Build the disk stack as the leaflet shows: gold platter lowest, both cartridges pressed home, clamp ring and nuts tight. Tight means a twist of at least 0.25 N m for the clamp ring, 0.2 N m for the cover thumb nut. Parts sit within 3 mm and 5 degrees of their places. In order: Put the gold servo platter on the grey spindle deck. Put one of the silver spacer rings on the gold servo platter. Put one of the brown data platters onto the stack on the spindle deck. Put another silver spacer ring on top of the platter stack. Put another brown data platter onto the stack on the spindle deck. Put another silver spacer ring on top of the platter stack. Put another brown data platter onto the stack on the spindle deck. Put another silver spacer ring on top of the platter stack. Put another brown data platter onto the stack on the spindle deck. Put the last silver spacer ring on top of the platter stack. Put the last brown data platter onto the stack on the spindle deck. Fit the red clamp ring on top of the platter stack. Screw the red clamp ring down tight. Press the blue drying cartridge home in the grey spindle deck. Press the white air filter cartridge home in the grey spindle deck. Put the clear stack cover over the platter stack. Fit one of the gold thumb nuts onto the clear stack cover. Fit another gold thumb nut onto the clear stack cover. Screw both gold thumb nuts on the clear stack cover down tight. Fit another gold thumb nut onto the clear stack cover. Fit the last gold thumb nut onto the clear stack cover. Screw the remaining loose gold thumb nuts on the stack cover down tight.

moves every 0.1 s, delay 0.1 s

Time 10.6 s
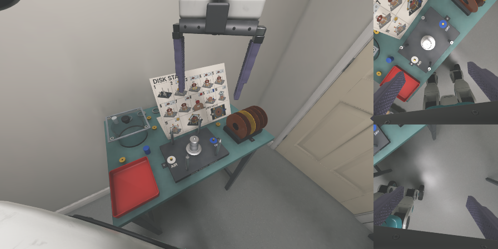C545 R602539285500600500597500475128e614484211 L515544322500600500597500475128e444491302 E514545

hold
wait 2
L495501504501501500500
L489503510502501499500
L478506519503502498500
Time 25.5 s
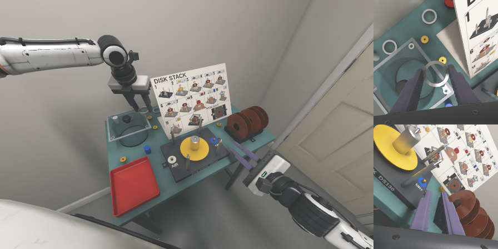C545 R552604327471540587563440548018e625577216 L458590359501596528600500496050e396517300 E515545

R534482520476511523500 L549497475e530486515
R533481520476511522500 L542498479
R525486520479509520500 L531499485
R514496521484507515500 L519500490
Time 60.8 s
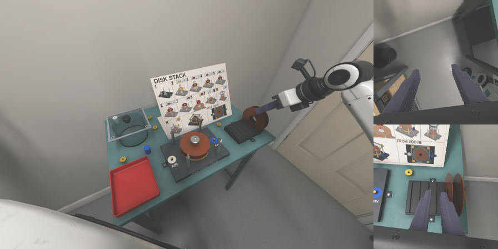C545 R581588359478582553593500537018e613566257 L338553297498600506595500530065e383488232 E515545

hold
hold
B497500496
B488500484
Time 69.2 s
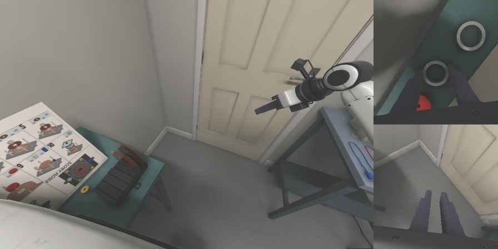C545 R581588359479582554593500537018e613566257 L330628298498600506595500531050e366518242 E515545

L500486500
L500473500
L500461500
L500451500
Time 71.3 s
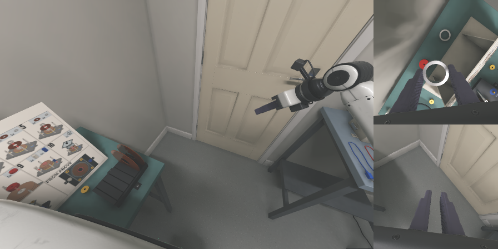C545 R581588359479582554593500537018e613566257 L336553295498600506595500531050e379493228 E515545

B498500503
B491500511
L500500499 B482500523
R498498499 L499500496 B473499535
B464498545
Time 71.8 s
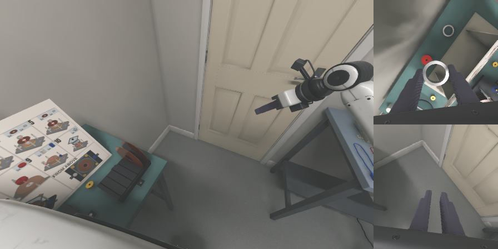C545 R581588358479582553593500538018e612566257 L336553295498600506595501531050e379493224 E515545

L499499498 B457498554
R499499499 L499499498 B451498563
B446497569
B442496574
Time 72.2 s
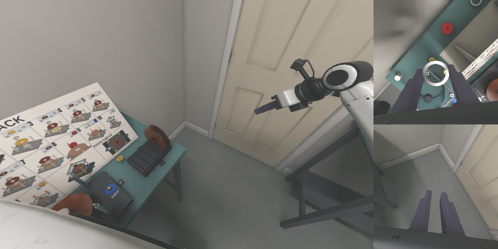C545 R580588359479582553593500537018e613566257 L336553294498600506595500531050e379493228 E515545

B441495576
B441495577
B442496575
B444497571
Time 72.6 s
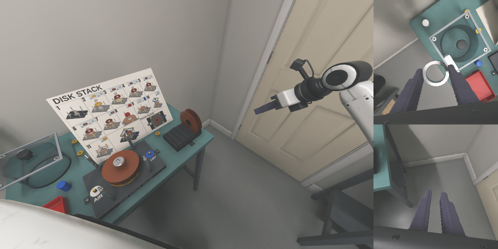C545 R580588359479582553593500537018e611566258 L336553294498600507595500531050e378493222 E515545

R500500500 B448497566
B454497560
B461498551
R502501501 B469499541
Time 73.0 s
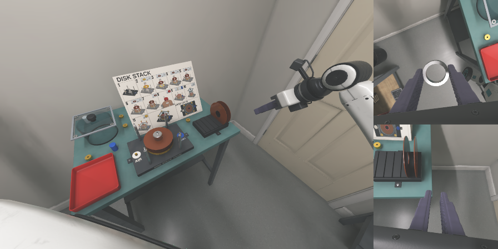C545 R580588359479582554593499537018e612566258 L336553295498600507595500531050e379493224 E515545

L501500502 B477499530
B486499518
R502501500 L502500502
L502500503
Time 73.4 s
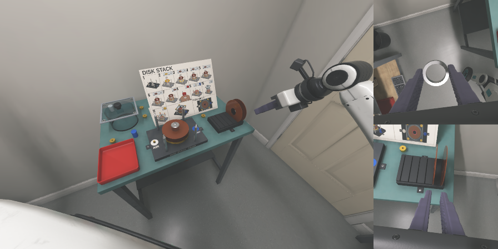C545 R580588359479582554593499537018e613566258 L336553295498600507595500531050e380493228 E515545

R501502501
hold
R500499499
hold
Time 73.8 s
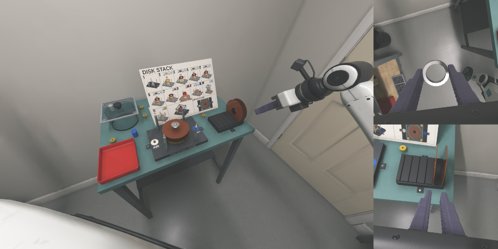C545 R581588359479582554593500537018e613566257 L337553295498600506595500531050e379493228 E515545

hold
hold
L500501499
L500502498
L500504497501500500500
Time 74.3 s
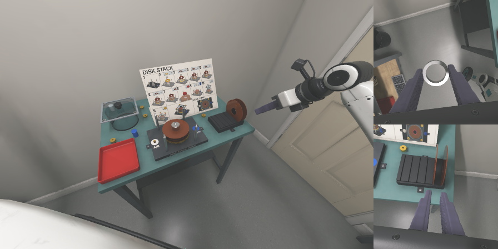C545 R581588359479582554593500537018e613566257 L336553295498600506595500531050e379493228 E515545

L501507495e498507488
L501510493502500501500e496511485
L502513492502500501500e497512482
L503515492502500501500e497514481
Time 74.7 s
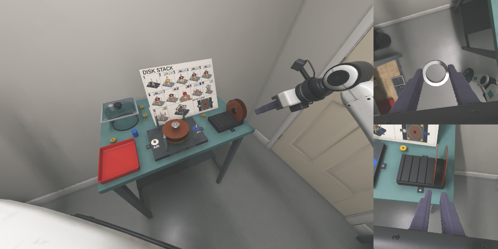C545 R581588359479582554593500537018e613566257 L337557292497600509595500531050e379496224 E515545

L504518492503500501500e496518480
L505521493503501500500e496521478
L507522494503502501500e495524479
L510524496504502501500e496528478
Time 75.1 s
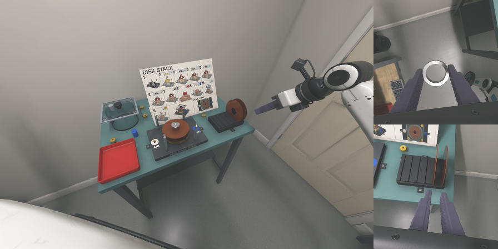C545 R581588359479582554593500537018e613566257 L339567289495599514596500529050e376506213 E515545

L512525499504503501500e496532480
L514526502504503501500e495536483
L517525505505504501500e496537485
L519524509505505501500e496538490
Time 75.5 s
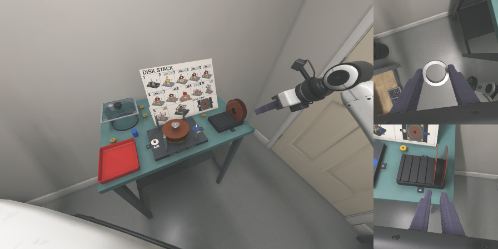C545 R581588359479582554593500537018e613566257 L344576289494598520597500526050e375517206 E515545

L521522513505506501500e495538497
L523519518505507501500e495539500
Re500500500 L524515520505507501500e495539505
L525510522505506500500e495537509
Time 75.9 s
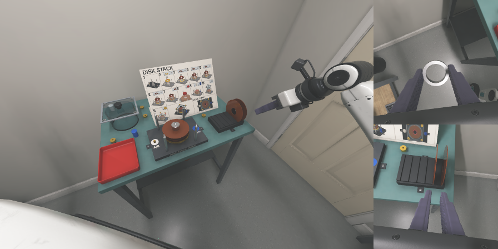C545 R581588359479582554593500537018e613566257 L355586297495595530599501515050e372538205 E515545

L525506524505506500500e495533513
L524503524505506500500e496530515
L523500522505505500500e496524519
L521497521504505500500e496521519
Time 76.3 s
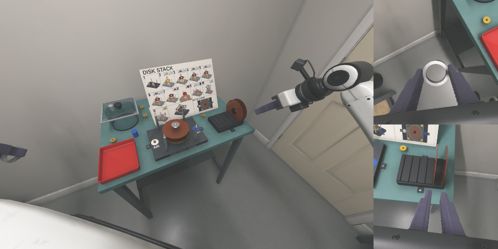C545 R581588359479582554593500537018e613566257 L366588307497593537600500507050e371551211 E515545

L519495519503504500500e496517519
L516494516503503500500e497512517
L513495512503502500500e499511514
L510495509502502500500e499508511
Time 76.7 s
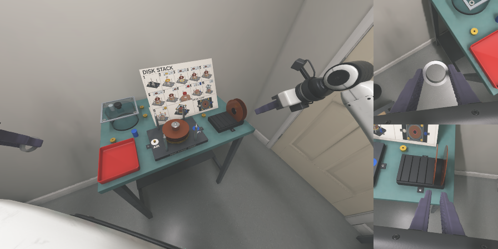C545 R581588359479582554593500537018e613566257 L373585314499591541600500502050e369557219 E515545

L506496507e498503508
L503498503e499502504
hold
L501500500
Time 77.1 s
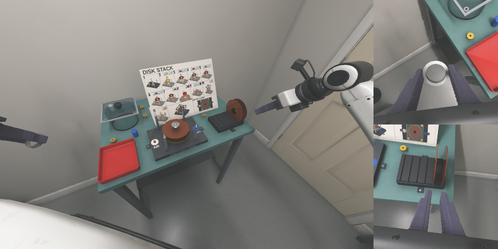C545 R581588359479582554593500537018e613566257 L374584316499591542600500501050e369558221 E515545

hold
hold
R498502504503500501500 L506500502
R495505509506499503500 L514500505
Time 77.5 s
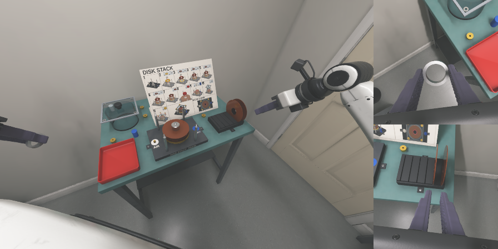C545 R580588359479581554593500537018e613566257 L375584316499591542600500501050e369558221 E515545

R491510516511498505500 L527500509498501500500
R487514523515498506500 L538500513496501500500
R487516525513498506500 L548500517495500500500e490482540
R488516523509498504500 L554500519495500499500e492479548
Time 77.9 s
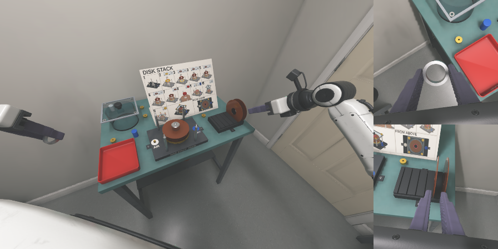C545 R575594368470568567592500540018e611575254 L391584321499593538600501501050e365552233 E515545

R491513518505499502500 L557500519495500499500e496475554
R494509511 L557500519495500499500e501472558
R498505505 L556499519495500499500
L557500519495500499500
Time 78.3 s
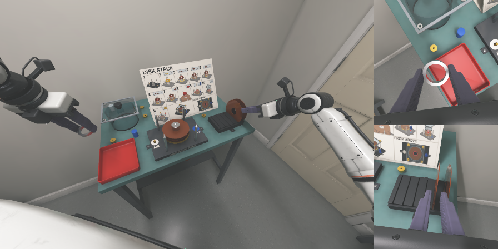C545 R573598373468564570591500541018e607577256 L416584330499595530600501501050e366540258 E515545

L557500519495500499500
L557500519495500499500
L557499520496501500500e534475555
L557499519496501500500e540476551
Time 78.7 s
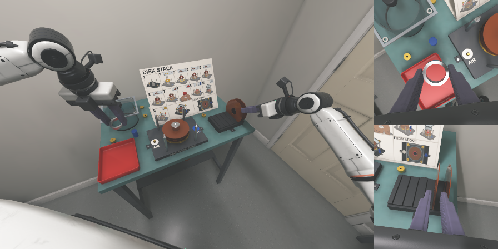C545 R573598373469564570591500541018e607577256 L441585338499598522600501501050e378529284 E515545

L557498519495500499500e543482546
L557500519495500499500e547486542
L557500520496500499500e550488537
L556500519496501499500
